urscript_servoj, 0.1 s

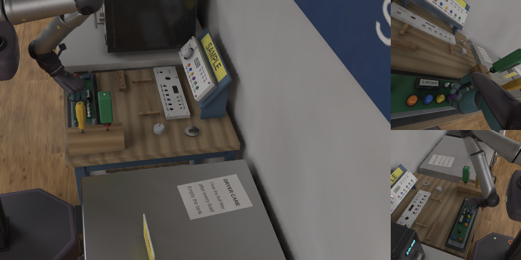R joints 15 78 28 137 38 -79 -7, 326 25 57, 0 0 -100, 83 -55 0, 7, tips 15 37 124, 24 60 125, 6 58 126, -10 41 61, -22 40 55. Torso joints 884. Base. Camera 297 -1507 1209, 24 72 -65, 96 -27 5
servoj([0.2556, 1.3554, 0.4957, 2.3889, 0.6603, -1.3758, -0.1189])
rq_move(237)
set_thumb([0.015, 0.037, 0.124])
set_index([0.024, 0.060, 0.125])
set_middle([0.006, 0.058, 0.126])
set_ring([-0.010, 0.041, 0.061])
set_little([-0.022, 0.040, 0.055])
set_torso([0.884])
set_base([0.000, 0.000, 0.0000])

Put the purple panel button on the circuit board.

servoj([0.2241, 1.3673, 0.5037, 2.3805, 0.6985, -1.4137, -0.1209])
rq_move(255)
set_thumb([0.015, 0.041, 0.123])
set_index([0.023, 0.058, 0.126])
set_middle([0.006, 0.055, 0.125])
set_little([-0.021, 0.040, 0.055])
set_base([0.000, 0.000, -0.0001])
